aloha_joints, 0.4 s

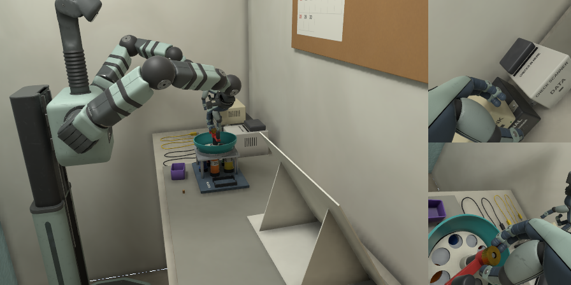R joints 129 15 43 79 8 -62 -95, 502 -26 188, 0 0 -100, -33 94 0, 29, tips 12 18 104, 20 61 106, 6 60 105, -8 34 55. L joints 147 43 40 107 51 -3 -31, 540 260 196, 1 0 -100, -100 1 -1, 45, tips 12 -10 105, 20 -68 105, 6 -68 105, -9 -34 55. Torso joints 711. Base. Camera 288 -1309 620, 15 93 -35, 98 -18 -5
[2.561, 0.745, 0.693, 1.871, 0.887, -0.060, -0.542, 0.56, 0.012, -0.010, 0.105, 0.020, -0.068, 0.105, 0.006, -0.068, 0.105, -0.009, -0.034, 0.055, 2.248, 0.266, 0.756, 1.381, 0.143, -1.085, -1.666, 0.37, 0.012, 0.018, 0.104, 0.020, 0.061, 0.106, 0.006, 0.060, 0.105, -0.008, 0.034, 0.055, 0.711, 0.000, 0.000, 0.000]

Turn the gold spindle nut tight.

[2.562, 0.746, 0.693, 1.871, 0.887, -0.060, -0.542, 0.56, 0.012, -0.011, 0.105, 0.020, -0.068, 0.105, 0.006, -0.068, 0.105, -0.009, -0.034, 0.055, 2.249, 0.267, 0.757, 1.383, 0.144, -1.084, -1.665, 0.06, 0.014, 0.036, 0.101, 0.019, 0.049, 0.104, 0.005, 0.051, 0.103, -0.008, 0.034, 0.052, 0.711, 0.000, 0.000, 0.000]
